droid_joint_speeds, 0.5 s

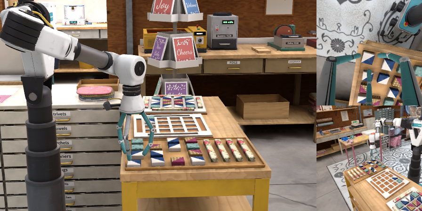R joints 102 72 -125 127 77 -69 -24, 434 -346 51, 0 0 -100, 17 99 0, 61, tips 0 -37 199, 32 19 199, -32 18 199. Torso joints 403. Base. Camera 659 -1818 605, -9 96 -25, 100 9 -1

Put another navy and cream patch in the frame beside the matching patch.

[-0.04, -0.01, -0.01, -0.02, -0.03, 0.04, 0.01, 0.65, 0.000, 0.000, 0.000, 0.000, 0.000, 0.000, 0.000, 0.000, 0.000, 0.000, 0.000, 0.000, 0.000]
